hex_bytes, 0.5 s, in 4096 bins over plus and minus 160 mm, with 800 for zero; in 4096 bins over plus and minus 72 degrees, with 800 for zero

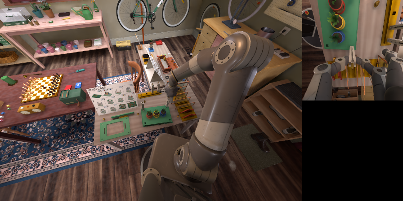R 156 761 487, -1 100 2, -15 -2 99, 12, tips 0 -20 175, 30 94 176, 0 15 177, -30 102 174. Base. Head 16 58. Camera 947, 0 85 52, 100 0 0

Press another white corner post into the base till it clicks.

7FE7F484E7F57F080EFFF800800800800800800800800800800800800800800800800800
